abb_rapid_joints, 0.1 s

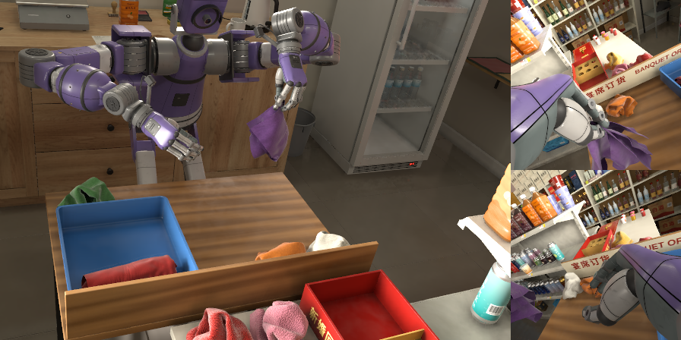R joints 131 69 -95 114 96 -24 67, 556 -117 246, 5 86 -50, 100 -4 2, 30, tips 15 24 124, 21 69 126, 4 69 126, -12 70 122. L joints 148 39 -80 96 83 -90 64, 559 107 354, 1 -14 -99, -100 -7 0, 0, tips 14 -40 124, 26 -47 125, 3 -50 127, -13 -47 121. Torso joints 339. Base. Camera 1686 -533 927, -75 40 -52, 38 91 16
T_ROB_R: MoveAbsJ [130.5,68.9,-94.7,114.3,96.0,-24.1,67.2], vmax, fine, tool0;
T_ROB_R: g_MoveTo 30.2;
T_ROB_R: Set_thumb [15.5,23.9,124.4];
T_ROB_R: Set_index [20.9,69.2,125.9];
T_ROB_R: Set_middle [4.0,69.1,125.7];
T_ROB_R: Set_ring [-12.5,69.7,121.5];
T_ROB_L: MoveAbsJ [148.4,38.8,-80.0,96.2,83.4,-90.0,64.3], vmax, fine, tool0;
T_ROB_L: g_MoveTo 0.0;
T_ROB_L: Set_thumb [14.0,-39.5,124.2];
T_ROB_L: Set_index [26.2,-47.0,124.6];
T_ROB_L: Set_middle [2.9,-49.5,126.7];
T_ROB_L: Set_ring [-12.9,-46.7,121.3];
Set_torso [339.5];
Set_base [0.0,0.0,0.0];

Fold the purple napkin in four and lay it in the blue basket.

T_ROB_R: MoveAbsJ [133.3,69.0,-97.5,119.2,77.8,-22.1,86.0], vmax, fine, tool0;
T_ROB_R: g_MoveTo 30.7;
T_ROB_R: Set_thumb [15.4,23.9,124.4];
T_ROB_R: Set_index [20.9,69.1,125.9];
T_ROB_R: Set_ring [-12.8,69.5,121.8];
T_ROB_L: MoveAbsJ [149.5,37.3,-81.2,96.7,81.7,-93.1,71.5], vmax, fine, tool0;
T_ROB_L: Set_thumb [17.3,-60.1,115.5];
T_ROB_L: Set_index [20.1,-36.3,119.6];
T_ROB_L: Set_middle [4.4,-40.2,121.9];
T_ROB_L: Set_ring [-12.8,-46.6,121.3];
Set_base [-0.1,0.1,0.0];
